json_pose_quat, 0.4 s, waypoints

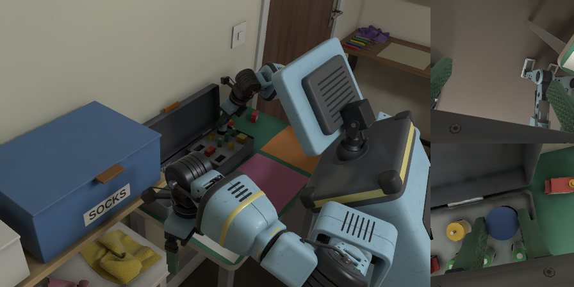R 629 -231 103, 40 -7 -91, -18 -98 0, 35. L 404 450 232, 0 0 -100, 0 -100 0, 110. Base. Camera 112 1002 966, 33 -74 -59, -90 -44 6
{"right": {"position": [0.629, -0.231, 0.103], "rotation": [0.018, 0.974, -0.087, 0.209], "gripper": 0.035}, "left": {"position": [0.404, 0.450, 0.232], "rotation": [0.000, 1.000, 0.000, 0.000], "gripper": 0.110}, "base": [0.000, 0.000, 0.000]}

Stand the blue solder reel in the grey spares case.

{"right": {"position": [0.629, -0.231, 0.099], "gripper": 0.030}, "base": [0.000, 0.001, 0.000]}
